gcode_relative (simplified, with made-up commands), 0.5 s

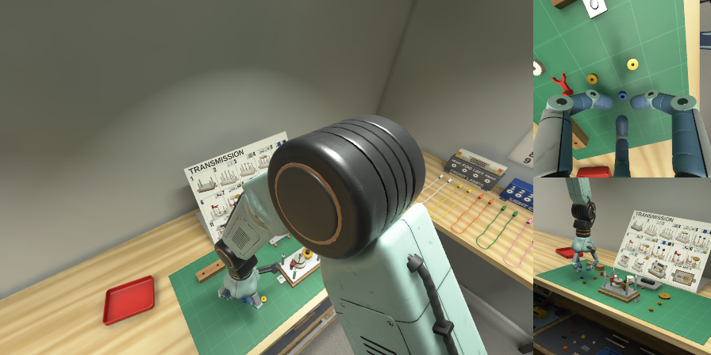R 333 234 39, 0 0 -100, -93 38 0, 27, tips 0 -21 132, 18 11 132, -19 10 132. Base. Camera 57 201 724, 75 -8 -66, -11 -99 0

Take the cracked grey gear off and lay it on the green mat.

G91 G1 X30.3 Y-63.2 Z48.3 A-0.1 B-0.2 C1.2 S29.9
M100 (thumb) 0.0 -1.0 0.0
